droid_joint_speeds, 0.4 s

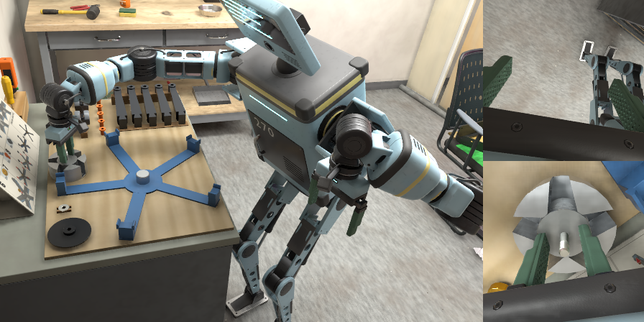R joints 114 38 -96 55 -86 85 -115, 638 -381 78, 0 0 -100, 76 65 -1, 35. L joints 157 87 -98 129 -65 115 -132, 298 398 275, 0 0 -100, 0 -100 0, 110. Torso joints 431. Base. Camera 957 823 930, -54 -61 -58, -79 60 9

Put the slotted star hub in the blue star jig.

[-0.01, 0.01, 0.00, 0.03, -0.01, -0.03, 0.01, 1.00, 0.00, 0.00, 0.00, 0.00, 0.00, 0.00, 0.00, 0.00, 0.000, 0.000, 0.000, 0.000]
